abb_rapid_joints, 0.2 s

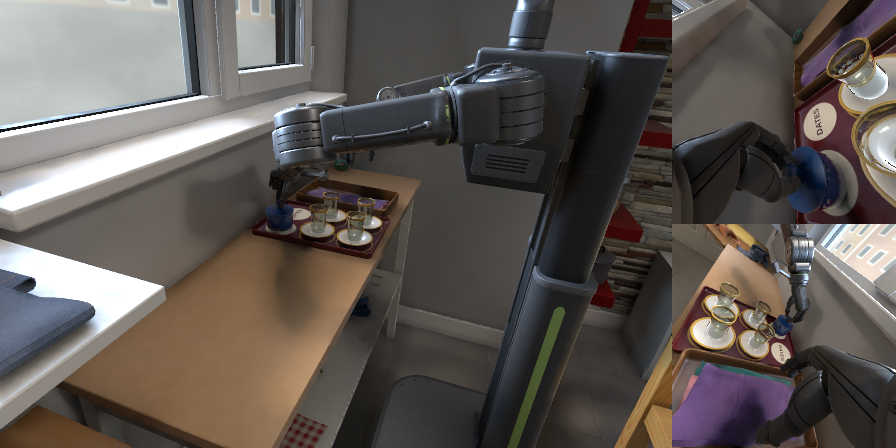R joints 75 85 -92 110 108 -44 -43, 436 -332 151, 0 0 -100, 57 82 0, 70, tips 13 -2 105, 20 80 106, 6 81 105, -8 34 55, -18 33 50. L joints 78 17 -105 84 45 -37 28, 574 -50 89, 27 9 -96, -52 85 -6, 14, tips 13 -25 105, 20 -50 105, 5 -52 106, -9 -36 47, -18 -35 43. Torso joints 746. Base. Camera 107 874 514, 28 -86 -43, -94 -34 5
T_ROB_R: MoveAbsJ [75.0,85.0,-92.0,109.8,107.9,-43.8,-42.7], vmax, fine, tool0;
T_ROB_R: g_MoveTo 69.7;
T_ROB_R: Set_thumb [12.6,-1.9,104.7];
T_ROB_R: Set_index [20.2,80.2,105.6];
T_ROB_R: Set_middle [5.7,80.7,105.1];
T_ROB_R: Set_ring [-7.9,33.8,55.3];
T_ROB_R: Set_little [-17.7,32.5,49.9];
T_ROB_L: MoveAbsJ [78.1,16.9,-104.5,83.8,45.4,-37.0,27.9], vmax, fine, tool0;
T_ROB_L: g_MoveTo 14.0;
T_ROB_L: Set_thumb [13.4,-24.8,104.5];
T_ROB_L: Set_index [20.1,-50.3,104.9];
T_ROB_L: Set_middle [5.3,-52.3,105.5];
T_ROB_L: Set_ring [-8.7,-35.9,47.3];
T_ROB_L: Set_little [-18.3,-34.7,43.0];
Set_torso [745.5];
Set_base [0.0,0.0,0.0];

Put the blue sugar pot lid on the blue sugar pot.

T_ROB_R: g_MoveTo 69.6;
T_ROB_R: Set_thumb [12.7,-1.9,104.7];
T_ROB_R: Set_index [20.2,80.3,105.6];
T_ROB_R: Set_middle [5.6,80.1,105.1];
T_ROB_R: Set_ring [-7.9,33.8,55.4];
T_ROB_R: Set_little [-17.6,32.5,49.9];
T_ROB_L: MoveAbsJ [77.6,16.8,-104.5,83.5,44.9,-36.8,28.1], vmax, fine, tool0;
T_ROB_L: g_MoveTo 0.2;
T_ROB_L: Set_thumb [13.4,-33.2,102.4];
T_ROB_L: Set_index [19.5,-47.3,104.0];
T_ROB_L: Set_middle [5.1,-47.3,103.5];
T_ROB_L: Set_ring [-9.0,-35.3,47.0];
T_ROB_L: Set_little [-17.9,-34.7,42.9];
Set_base [0.0,-0.1,0.0];
